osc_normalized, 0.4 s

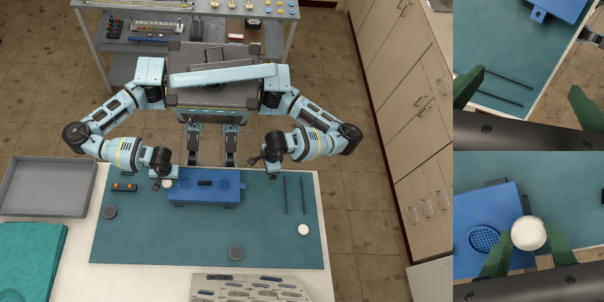R 375 -177 130, 0 0 -100, 1 -100 0, 43. L 347 226 228, 0 0 -100, -98 -19 0, 110. Base. Camera 892 14 1358, -48 4 -88, -2 100 5

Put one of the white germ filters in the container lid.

[0.013, 0.404, 0.017, 0.000, 0.000, 0.000, 0.27, 0.000, 0.000, 0.000, 0.000, 0.000, 0.000, -0.99, 0.000, 0.000, 0.000]
